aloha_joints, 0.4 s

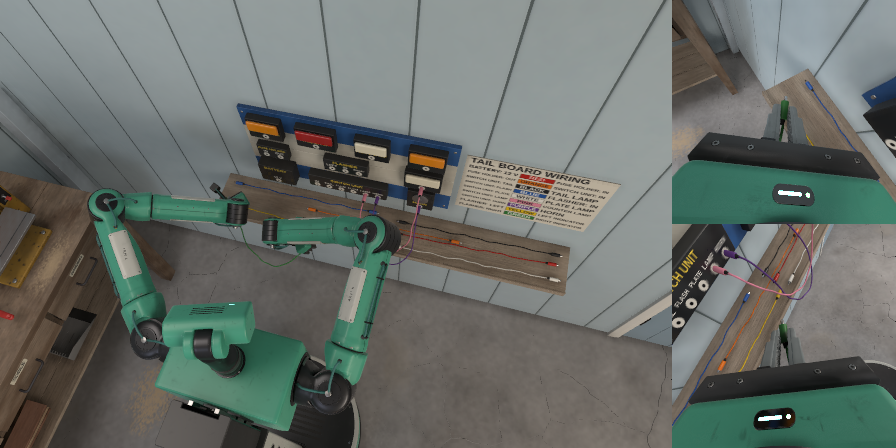R joints 110 5 -117 104 -98 101 -29, 551 -63 175, 38 -59 -71, -84 -54 0, 11. L joints 110 43 -123 116 -124 91 -54, 607 315 167, 46 54 -70, 76 -65 0, 11. Torso joints 566. Base. Camera -94 -419 1713, 41 19 -89, 28 -96 -8
[1.921, 0.743, -2.150, 2.028, -2.166, 1.595, -0.949, 0.10, 1.921, 0.095, -2.044, 1.822, -1.705, 1.761, -0.498, 0.10, 0.566, 0.000, 0.000, 0.000]

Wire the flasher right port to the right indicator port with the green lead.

[1.950, 0.557, -2.031, 2.037, -2.095, 1.597, -1.023, 0.00, 2.089, 0.346, -2.043, 2.045, -1.826, 1.659, -0.798, 0.00, 0.566, 0.000, 0.000, 0.000]
